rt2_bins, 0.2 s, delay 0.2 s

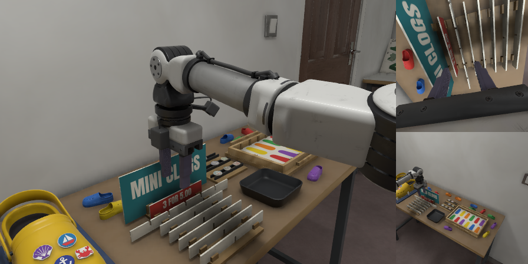R 898 40 106, 5 -2 -100, -93 37 -6, 48. Base. Camera 632 492 385, 40 -85 -33, -91 -41 -3

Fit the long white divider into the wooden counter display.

0 128 128 126 127 127 128 219 128 128 128
